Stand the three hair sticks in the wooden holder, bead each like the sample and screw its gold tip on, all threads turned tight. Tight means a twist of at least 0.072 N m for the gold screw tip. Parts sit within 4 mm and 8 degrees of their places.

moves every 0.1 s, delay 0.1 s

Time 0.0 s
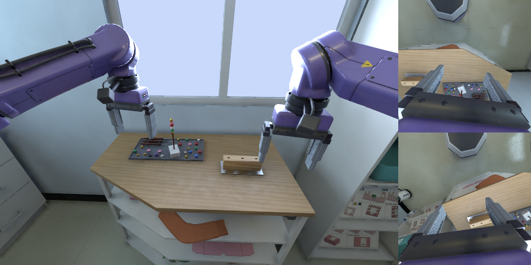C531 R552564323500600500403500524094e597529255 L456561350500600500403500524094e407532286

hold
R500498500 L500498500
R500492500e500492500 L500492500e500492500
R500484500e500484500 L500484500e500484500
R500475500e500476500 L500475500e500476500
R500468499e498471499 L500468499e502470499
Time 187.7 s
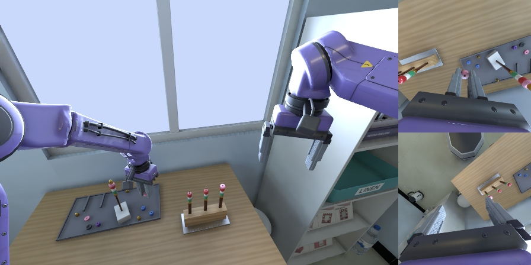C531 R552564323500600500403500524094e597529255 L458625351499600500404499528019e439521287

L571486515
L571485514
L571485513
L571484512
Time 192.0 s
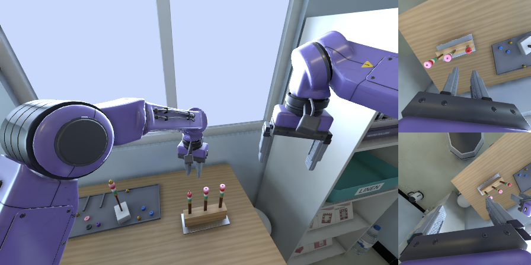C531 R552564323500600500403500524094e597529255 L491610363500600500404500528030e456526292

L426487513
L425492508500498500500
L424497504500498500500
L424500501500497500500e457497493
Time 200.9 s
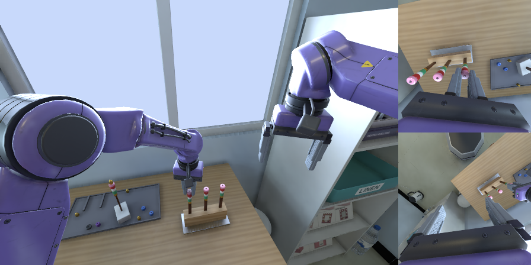C531 R552564323500600500403500524094e597529255 L492625351500600500401500511019e458524290

hold
hold
L500500500500500499511
hold
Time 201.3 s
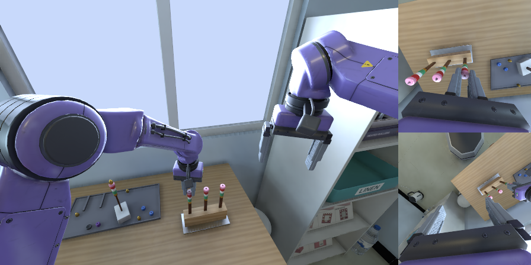C531 R552564323500600500403500524094e597529255 L492625351500600500401500511031e458524290

hold
hold
L500496499
L500490500
L497480499500500500495
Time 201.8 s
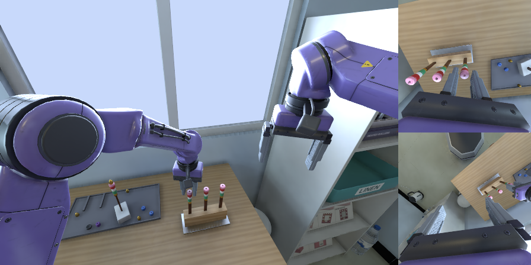C531 R552564323500600500403500524094e597529255 L492625351501600500401501511030e457524289

L490471499
L476476498500500500497
L458494498e472491494
L444515498e467497501
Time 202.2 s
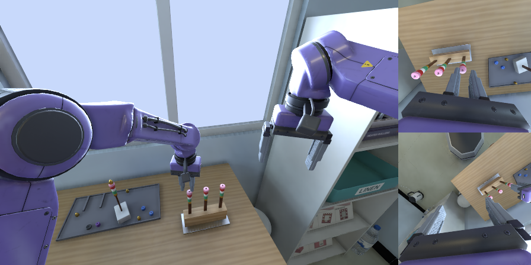C531 R552564323500600500403500524094e597529255 L488617351501600500401501511023e452520286

L437531498
L436539499
L438544499500501501500
L441547500
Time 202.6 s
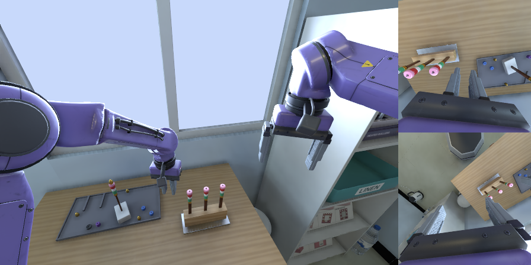C531 R552564323500600500403500524094e597529255 L469626350501600500401501511023e442522288

L443550502
L445552505
L447555508
L452555509
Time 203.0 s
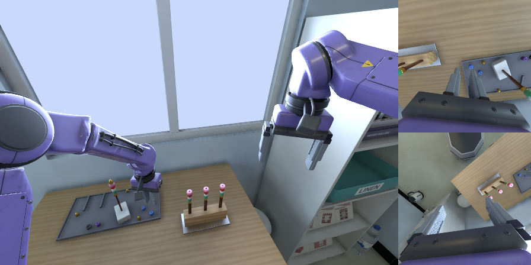C531 R552564323500600500403500524094e597529255 L449644351501600500401501512023e434528296

L457554509
L467547508
L479537505
L490525502
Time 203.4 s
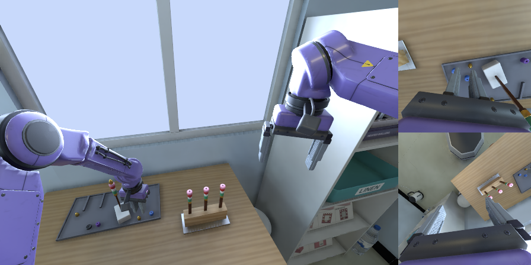C531 R552564323500600500403500524094e597529255 L438658354500600499401501512023e429539303

L496513501
hold
L500501500
hold
